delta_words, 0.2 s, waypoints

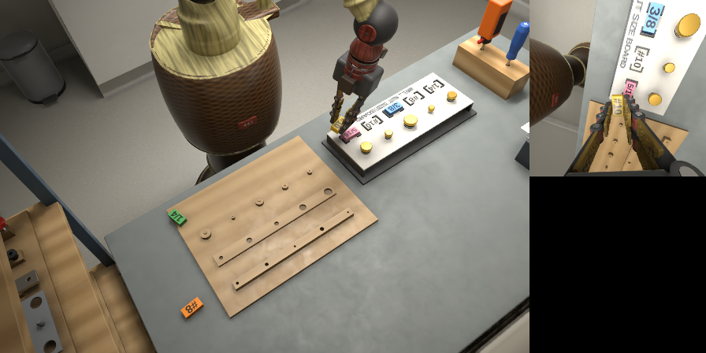R 112 781 711, -18 98 3, 76 16 -64, 21. Base. Camera 891, -8 81 58, 100 9 0

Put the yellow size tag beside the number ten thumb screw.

R right 50 down 1 away 19 tipaway 1 cw 10 tipleft 1 close 21 B500500500
